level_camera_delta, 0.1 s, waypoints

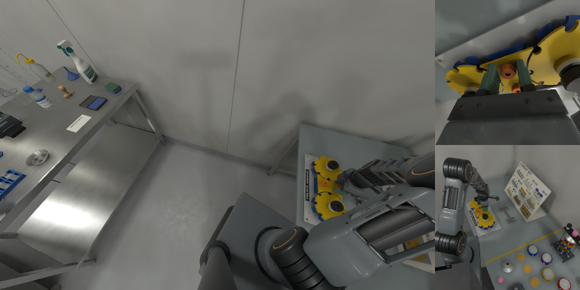R 559 670 179, 0 100 0, -49 0 -87, 35. Base. Camera 1600, 0 86 52, 100 0 0

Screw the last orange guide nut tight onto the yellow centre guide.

R500501500501439501501 B500500500
